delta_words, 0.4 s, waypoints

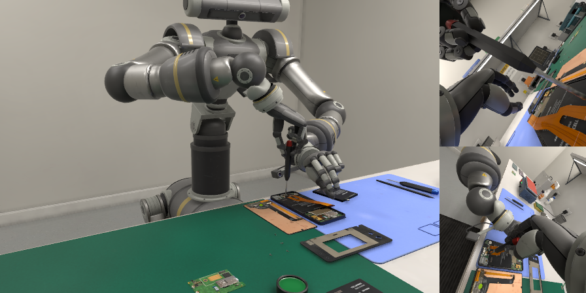R 152 183 738, 1 100 -1, 99 0 16, 3, tips 13 31 104, 21 46 105, 5 47 105, -9 36 47, -18 35 43. L 226 242 657, 30 57 -76, 14 76 63, 19, tips 13 -24 104, 20 -55 105, 6 -55 105, -8 -34 56, -18 -32 50. Camera 298, 0 23 97, 100 0 0

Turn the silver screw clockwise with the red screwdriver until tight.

R left 1 down 2 ccw 1 close 3t502509497i498494498m500496498r500500500l500500500 L right 0 open 1t500501500i501500500m500500500r500500500l500500500
